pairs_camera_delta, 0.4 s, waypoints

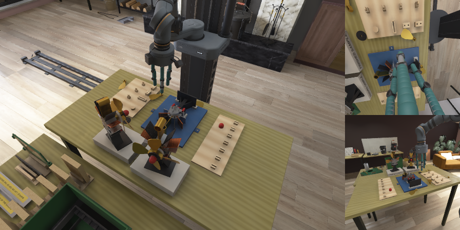R -51 -139 952, -5 66 75, -8 -75 65, 53. Base. Camera 745, 1 -69 -73

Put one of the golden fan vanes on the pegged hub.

position x=-30 y=-25 z=+34 rotation rx=+3.2 ry=-21.0 rz=-23.9 grip=+1 | base forward=+0 left=+0 turn_left=+0.0
